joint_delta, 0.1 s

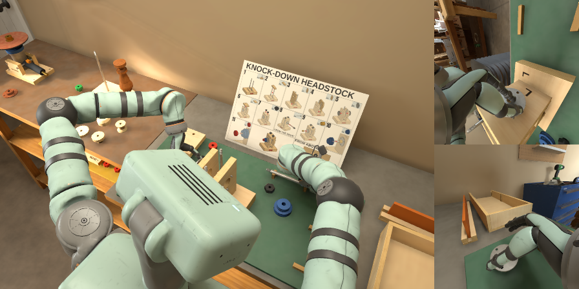R joints 106 17 -125 57 -131 134 -22, 564 -207 74, 42 -61 -67, -78 -62 8, 77, tips 13 -6 105, 20 84 106, 5 84 105. L joints 97 80 -93 103 -67 94 -27, 421 214 148, 17 -70 -70, 92 -14 37, 28, tips 16 -11 105, 17 -30 101, 5 -73 105. Torso joints 241. Base. Camera -63 -168 908, 58 36 -74, 49 -87 -3

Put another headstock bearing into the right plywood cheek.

R496497500497500499501501t500500500i500500500m500500500 L500500500500500500500485t499483497i500499500m500514498 B500500500
